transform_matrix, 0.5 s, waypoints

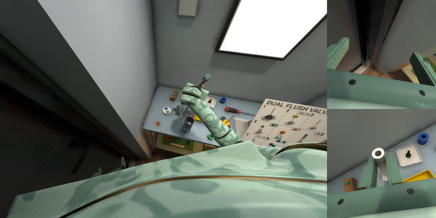R 474 -310 214, 61 -61 -51, -72 -70 -1, 17. L 211 242 24, 76 20 -61, 25 -97 0, 110. Base. Camera 92 -15 671, 53 -11 -84, -21 -98 0
right matrix: 0.346 -0.716 0.607 0.474 -0.369 -0.699 -0.613 -0.310 0.863 -0.012 -0.505 0.214; gripper: 0.017
left matrix: 0.595 0.253 0.763 0.211 0.152 -0.967 0.203 0.242 0.790 -0.005 -0.614 0.024; gripper: 0.110
base: 0.000 0.000 0.000

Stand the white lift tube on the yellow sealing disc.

right matrix: 0.201 -0.912 0.358 0.331 -0.459 -0.410 -0.788 -0.452 0.865 -0.006 -0.501 0.196; gripper: 0.011
left matrix: 0.594 0.254 0.763 0.211 0.152 -0.967 0.203 0.242 0.790 -0.005 -0.614 0.024
base: 0.000 0.000 0.001
